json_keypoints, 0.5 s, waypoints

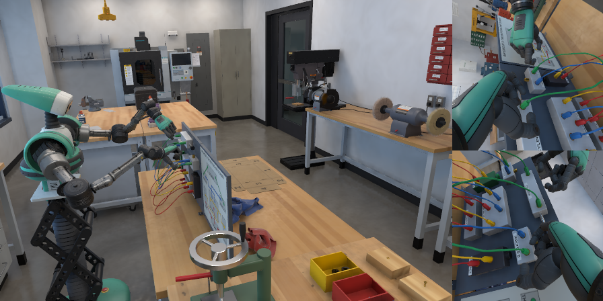R 580 -203 298, 63 8 -77, 39 83 40, 23, tips 16 20 107, 16 74 108, 6 43 74, -10 40 66, -22 39 60. L 573 -35 380, 48 7 -87, -16 99 -1, 23, tips 17 -20 107, 17 -73 108, 7 -43 74, -10 -40 66, -22 -39 60. Base. Camera 382 -1739 854, 26 91 -31, 96 -29 -4
{"right": {"points": [504.5, -212.3, 390.6, 571.5, -221.1, 289.1, 588.3, -185.0, 306.4], "thumb": [16.3, 20.0, 106.5], "index": [16.4, 73.7, 107.6], "middle": [6.2, 43.3, 74.3], "ring": [-10.0, 39.9, 65.8], "little": [-21.7, 39.3, 59.6]}, "left": {"points": [515.3, -43.6, 485.0, 570.0, -13.4, 380.2, 576.9, -56.1, 380.5], "thumb": [16.9, -20.2, 106.7], "index": [16.6, -73.4, 107.8], "middle": [6.5, -43.3, 74.1], "ring": [-10.0, -40.3, 65.9], "little": [-21.6, -39.2, 59.6]}, "base": [0.0, 0.0, 0.000]}

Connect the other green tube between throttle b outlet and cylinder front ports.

{"right": {"points": [489.9, -190.1, 391.4, 536.8, -232.4, 287.0, 567.7, -202.0, 298.1], "thumb": [15.9, 19.0, 106.2], "index": [16.0, 74.3, 107.5], "middle": [6.1, 43.4, 73.8], "ring": [-10.1, 39.9, 65.9], "little": [-21.5, 38.6, 59.8]}, "left": {"points": [469.1, -2.3, 488.3, 510.4, 36.8, 380.3, 527.0, -4.6, 380.9], "thumb": [16.8, -19.1, 106.4], "index": [16.6, -74.3, 107.7], "middle": [6.6, -43.3, 74.4], "ring": [-10.0, -40.3, 65.5], "little": [-21.1, -39.3, 59.1]}, "base": [-0.1, 0.0, 0.000]}
